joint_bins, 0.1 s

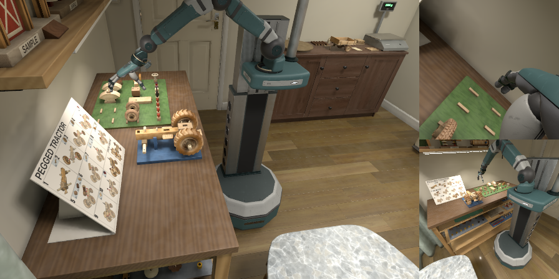R joints 90 47 80 16 0, 75 -693 1016, 0 0 -100, 0 -100 0, 96, tips 14 -27 114, 21 121 115, 4 122 116. Torso joints 719. Base. Camera 1229 -550 1560, -78 18 -59, 19 98 4

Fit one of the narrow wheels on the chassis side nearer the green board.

128 128 128 128 128 255 128 128 128 128 128 128 128 128 128 128 118 128 128
